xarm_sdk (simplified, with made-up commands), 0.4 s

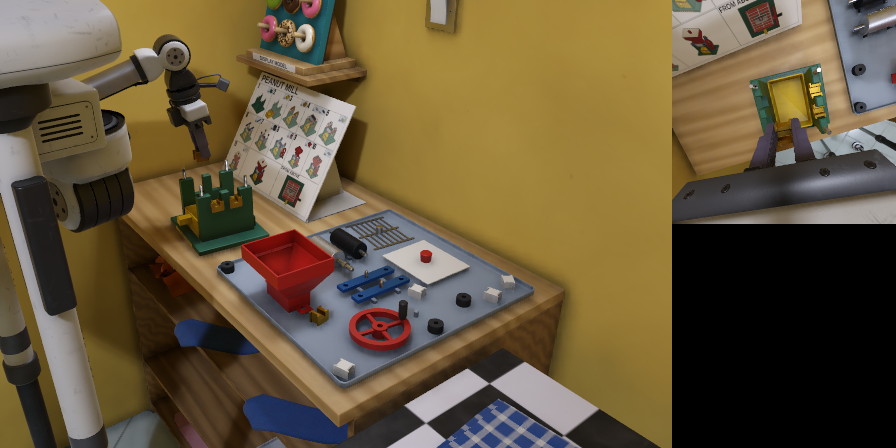R 603 283 200, 20 -4 -98, -20 -98 0, 21. Base. Camera -77 -887 693, 61 65 -46, 73 -68 1
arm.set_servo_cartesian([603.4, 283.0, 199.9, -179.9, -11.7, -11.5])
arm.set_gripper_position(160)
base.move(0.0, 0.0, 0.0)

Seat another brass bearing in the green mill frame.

arm.set_servo_cartesian([611.9, 323.1, 164.8, -179.6, -11.8, -11.5])
arm.set_gripper_position(0)
base.move(0.1, 0.0, 0.0)
